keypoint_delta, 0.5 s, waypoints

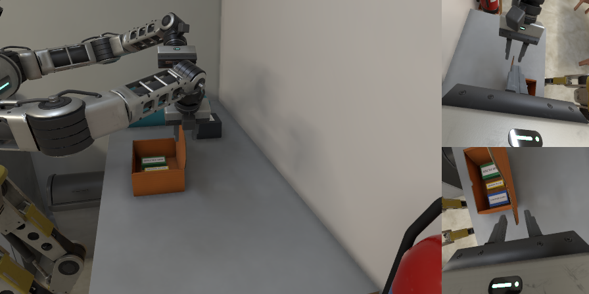R -87 350 794, -10 88 46, 97 -1 23, 37. L -109 233 881, 16 70 -70, -97 0 -22, 0. Base. Camera 562, 1 43 90, 100 -3 0

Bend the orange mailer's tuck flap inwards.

R500524500506501501493501498 L519529504500500500500500500 B500500500
